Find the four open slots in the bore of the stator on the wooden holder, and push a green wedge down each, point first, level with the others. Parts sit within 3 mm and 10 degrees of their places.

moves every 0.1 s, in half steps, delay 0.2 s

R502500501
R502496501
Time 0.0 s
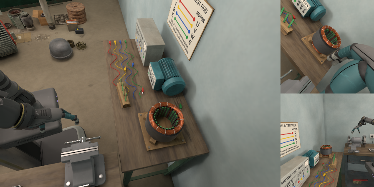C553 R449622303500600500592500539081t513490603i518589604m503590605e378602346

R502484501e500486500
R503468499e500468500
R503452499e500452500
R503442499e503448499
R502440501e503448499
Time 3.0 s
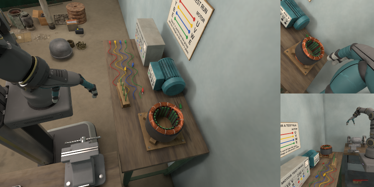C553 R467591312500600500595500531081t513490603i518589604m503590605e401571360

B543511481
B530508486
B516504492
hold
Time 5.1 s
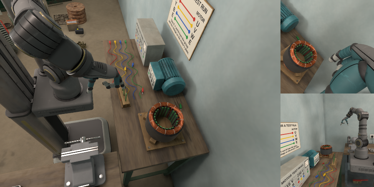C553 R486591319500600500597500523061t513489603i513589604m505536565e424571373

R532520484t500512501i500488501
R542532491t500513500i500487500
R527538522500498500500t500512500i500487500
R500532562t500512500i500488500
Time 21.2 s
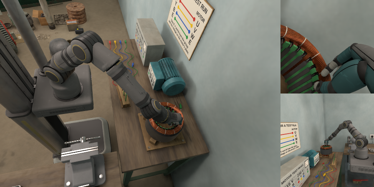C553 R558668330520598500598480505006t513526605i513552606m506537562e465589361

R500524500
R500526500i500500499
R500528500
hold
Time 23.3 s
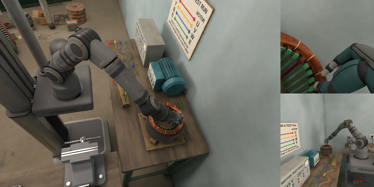C553 R558665331521598500598479501006t513526605i513552606m506537562e463587361

Re479502459
Re480504462
Re482506463
Re483508466
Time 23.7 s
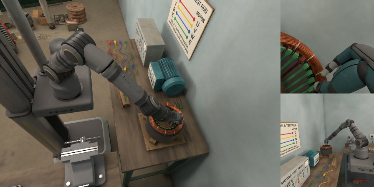C553 R558665330521598500598479501006t513526605i513552606m506537562e460587354

R500498500t500501500e484508468
R499486502500504500500t500495500i500505500e486500487
R499468506502508501500t500492500i500509500
R497454525505518503500
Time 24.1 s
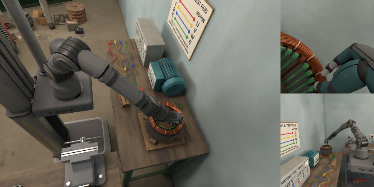C553 R558664330521598500598479501006t513526605i513552606m506537562e457588348

R492448551506528505500
R487460580509534504500m499500501
R483474602509538504500
R479490612510538502500
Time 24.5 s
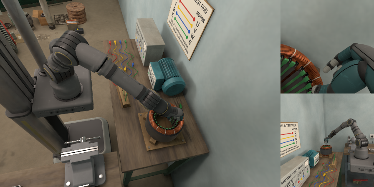C553 R558658334519598501598481492018t513519605i513561606m506537562e455584355

R477496611510538502500e483478613
R475498607510536502500e479486603
R469500605510536502500e472492597
R464500607510538502500e465498594
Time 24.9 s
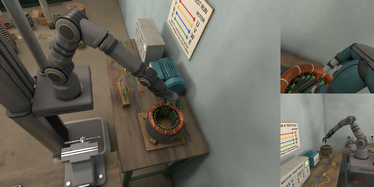C553 R554655353518598502594484469018t513518605i513561606m505537563e452578375

R454498609509540500500e453500591
R442498612509542500500e445502585
R429498610510542498500e434502575
R418498605510542498500
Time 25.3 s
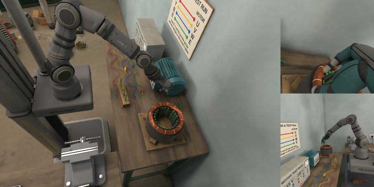C553 R547655372518598505584487448018t513518605i513561606m505537563e446577391

R408500594510540498500
R399500585510538498500
R389502574510536498500
R381500562507534499500
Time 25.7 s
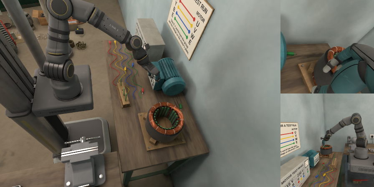C553 R531655393522597507566490426018t513518605i513561606m505537563e430577404

R373502549505530498500
R371502540505528498500e399508489
R376522529507528499500e423504475
R389550521507532499500e458500476
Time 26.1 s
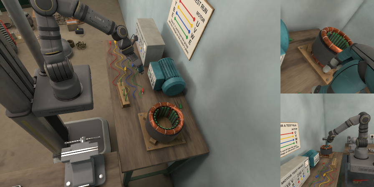C553 R510655403526596507550493414018t513518605i513561606m505537563e412578404

R419578513505532498500e494504504
R452594509505530498500e512518545
R479588503505524498500
R494570499504518500500
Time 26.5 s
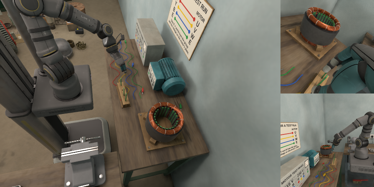C553 R492664407529595506534495406018t513518605i513561606m505537563e408579404

R498542499
R501520498502504501500
hold
hold
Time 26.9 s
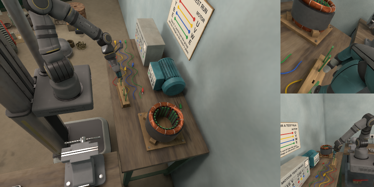C553 R491675408531595505524497403018t513518605i513561606m505537563e410582411

hold
hold
hold
R503498497
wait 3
R501512498t500506500i500494500
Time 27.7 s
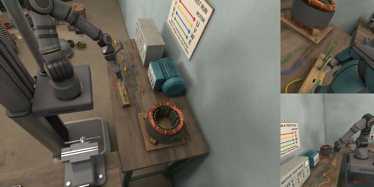C553 R491676407531595505524497403018t513518605i513561606m505537563e410583412

R501522498t500507500i500493500
R501526498i500493499
R501520498t500506499i500493499
R501512498t500506500i500494500
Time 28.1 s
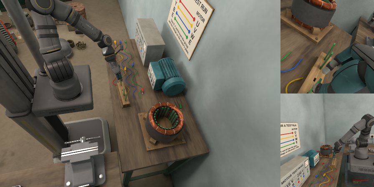C553 R491678407531595505524497403011t513523605i513556606m505537563e411583413

R501504498500502500500t500505500
Rt500504500i501495500
Rt500505500i501494500
R503500499
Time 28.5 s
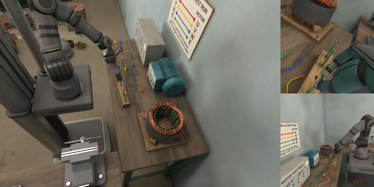C553 R491680407531595504523497403001t513529605i513550606m505537563e411585416

Rt500504498i500496498m500500499
Rm500500497
hold
Rm500500497
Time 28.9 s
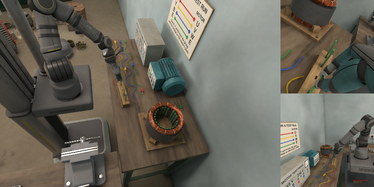C553 R491680407531595504523497403000t513530605i513548606m505537562e411585416

hold
hold
R501486498
R501470498
R501452498
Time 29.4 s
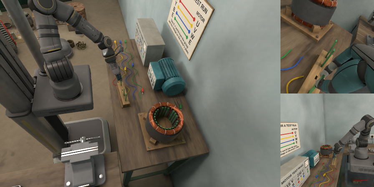C553 R491680407531595504523497403000t513530604i513548605m505537559e411585415

R503446499
R503450499
R501462498
R501478498
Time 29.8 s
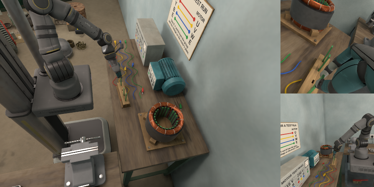C553 R491673407531595505523497403000t513530604i513548605m505537559e409582410

Re501494489
hold
hold
hold
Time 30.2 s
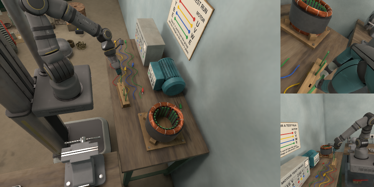C553 R491668407531595505523497403000t513530604i513548605m505537559e409580406

R503480499
R503458499500502500500
R503426499500504500500e487484457
R504406495500508500500e483486457
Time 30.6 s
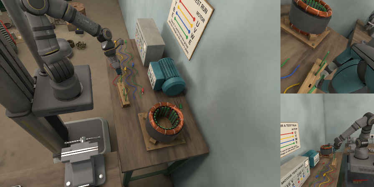C553 R491667407531595504523497403000t513530604i513548605m505537559e409580406

R513388491500510500500e488488459
R528384482500512500500e494494475
R554404464500512500500e521492492
R581434445497512501500e554486497
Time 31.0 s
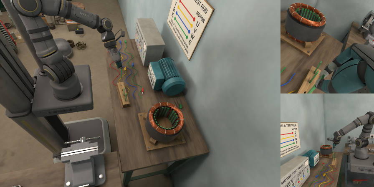C553 R491652407531595504519498402000t513530604i513548605m505537559e406577398

R599466429497512501500e586478487
R603486424497510501500e603478464
R588498433500508500500e595482447
R570500444501506498500e581488440
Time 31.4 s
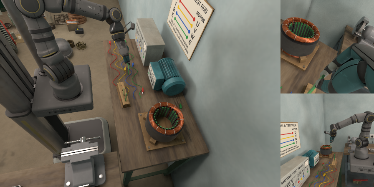C553 R505638397530595500511497401000t513530604i513548605m505537559e418574395

R556498455502506496500e552496469
R551496457e531504514
R561498449498506499500e528516564
R579500433498508499500e548528582
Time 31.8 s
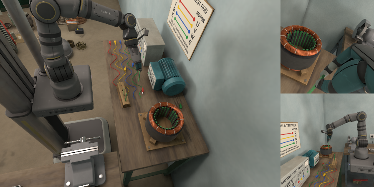C553 R517638389530595499507497400000t513530604i513548605m505537559e428572387

R594502416500510500500e574538574
R600502408500510500500
R599500405500510500500t501504499m500500499
R597498404500510500500
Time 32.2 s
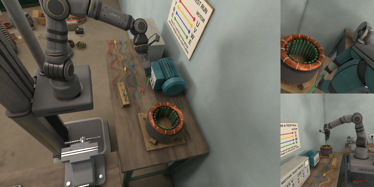C553 R531638376530595497502497400000t513530604i513548605m505537559e440578402

R596498401500510500500
R596498401499508497500
R596498403499508497500
R593498404499510497500
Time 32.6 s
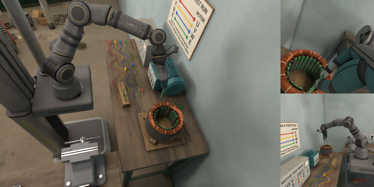C553 R547638361528596495496496400000t513530604i513548605m505537558e455585403

R577512419501508498500
R557532438501506498500
R533544467
R516542485
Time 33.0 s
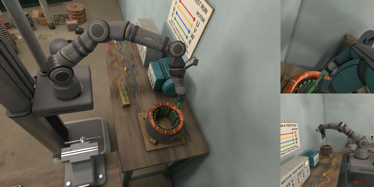C553 R563639345528596494490496401000t513530604i513548605m505537558e473597393

R505530498
hold
hold
hold
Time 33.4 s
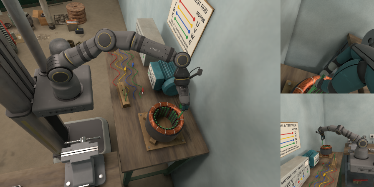C553 R567646341529596493489496401000t513530604i513548605m505537558e478603390

hold
hold
hold
R498500499
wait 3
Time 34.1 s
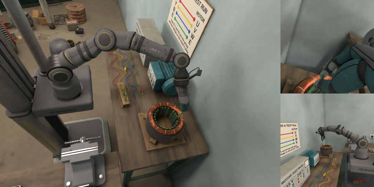C553 R567647341529595493489496401000t513530604i513548605m505537558e478603391

R498506499499498502500
R498514499498496504500
R498520499
R498520499
R499522497
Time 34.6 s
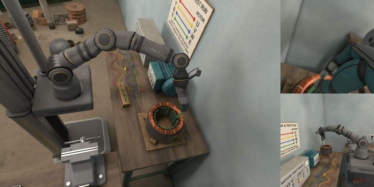C553 R567648341528596493491496401000t513530604i513548605m505537558e478603391

R499524497
R500536500
R500550500
R500564500
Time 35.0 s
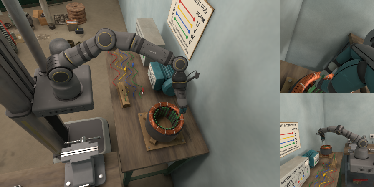C553 R566653341528596493491495401000t513530604i513548605m505537558e478604392

R500568500
R498562499
R500548500
R499528497
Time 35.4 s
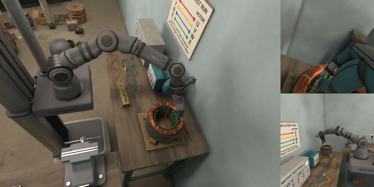C553 R566662341527596493491495401000t513530604i513548605m505537558e479607393

hold
hold
R500500500
hold
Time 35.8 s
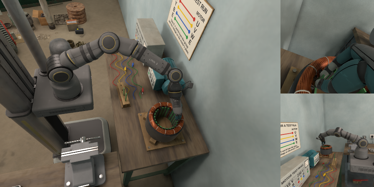C553 R566669341527596493491495401000t513530604i513548605m505537558e480609394

Rt500502500
R500498500t500501500i500499500
Rt500499500i500501500
Ri500502500
